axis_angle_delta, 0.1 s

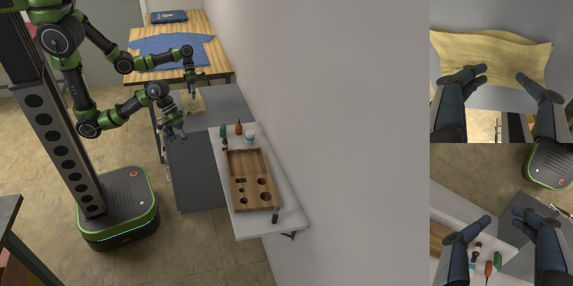R 379 -389 122, 0 0 -100, -43 90 0, 35, tips 0 -27 145, 12 25 147, -12 25 147. L 613 70 36, 1 0 -100, -17 -99 0, 48, tips 0 33 146, 12 -32 147, -12 -32 147. Base. Camera 189 -1283 904, 28 69 -67, 92 -40 -2

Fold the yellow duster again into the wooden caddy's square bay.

right position: 0.0 0.0 0.0; gripper: 3.5; thumb: 0.0 0.0 0.0; index: 0.0 0.0 0.0; middle: 0.0 0.0 0.0
left position: 0.0 0.1 -0.3; gripper: 4.8; thumb: 0.0 0.0 0.0; index: 0.0 0.0 0.0; middle: 0.0 0.0 0.0
base: 0.0 0.0 0.0
